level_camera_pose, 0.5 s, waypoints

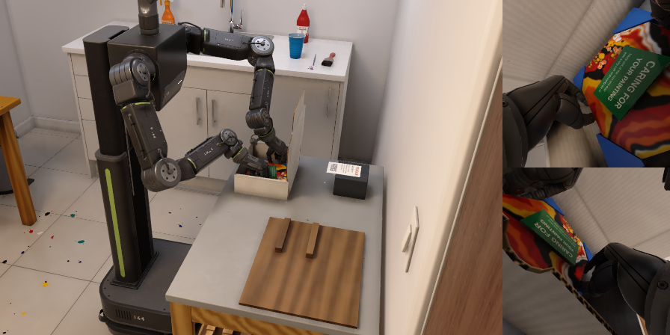R 60 923 1434, 22 95 -23, 96 -25 -14, 9, tips 12 24 104, 12 55 105, 6 37 62, -8 34 55, -18 34 49. L 108 924 1580, -13 97 22, -97 -17 17, 7, tips 11 -26 104, 13 -54 105, 6 -37 61, -8 -33 55, -18 -33 49. Base. Camera 1763, 1 51 86, 100 -2 0
R515731608522595477596475486009t500500500i500500500m500500500r500500500l500500500 L527731645487597522403483517007t500500500i500500500m500500500r500500500l500500500 B500500500

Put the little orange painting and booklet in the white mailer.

R515728607522595479595474485010t500499500r500499500l500499501 L527728647487596523403483517007t502501500i500501500m500500499
